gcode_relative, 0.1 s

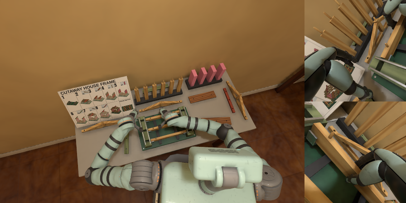R 431 179 55, -2 1 -100, 90 44 -1, 8, tips 13 31 106, 18 53 106, 4 51 106. L 371 349 128, 0 0 -100, -100 5 0, 67, tips 12 0 105, 18 -79 105, 3 -79 105. Base. Camera 22 189 1175, 42 6 -91, 10 -99 -2

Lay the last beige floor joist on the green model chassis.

T1 G91 G1 X0.1 Y-0.1 Z-1.0 A0.0 B0.0 C0.0 S0.0
T2 G91 G1 X0.0 Y0.0 Z0.0 A0.0 B0.0 C0.0 S66.6
